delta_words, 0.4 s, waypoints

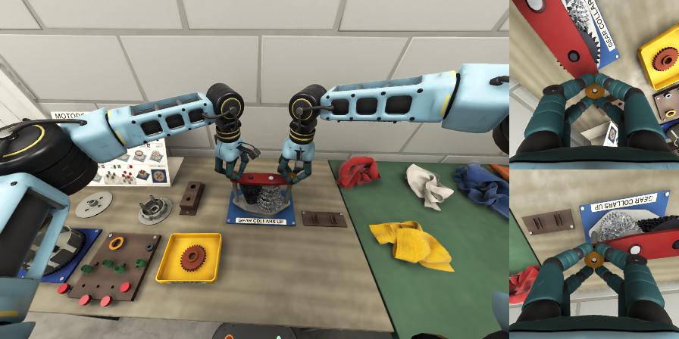R 115 379 357, 0 100 -1, -98 0 18, 2, tips 19 -9 130, 19 9 130, -19 9 130, -19 -8 130. L -66 379 365, 0 100 0, -56 0 -83, 0, tips 20 7 130, 19 -7 130, -19 -8 130, -19 9 130. Base. Head -2 45. Camera 561, 0 71 71, 100 0 0

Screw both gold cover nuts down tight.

R up 6 near 1 ccw 55 open 14t499493500i500507501m500507500r500493501 L up 6 near 1 ccw 56 open 17t499510502i500491501m500492501r500507501 B501501500
